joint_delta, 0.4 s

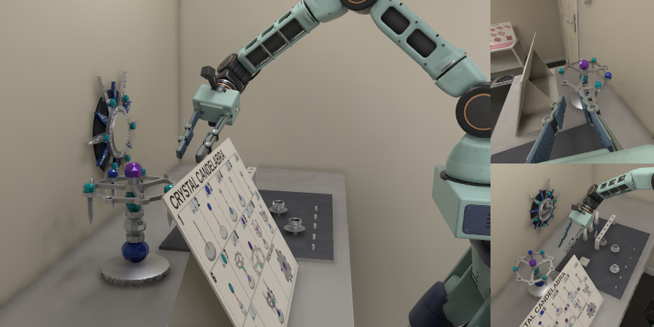R joints 19 44 5 83 58 71 -133, 629 75 1024, 17 82 -54, 98 -11 14, 32. Torso joints 354. Base. Camera 338 1184 1268, 15 -96 -23, -99 -16 2

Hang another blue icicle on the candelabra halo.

R507456432484405470537496 B500500500
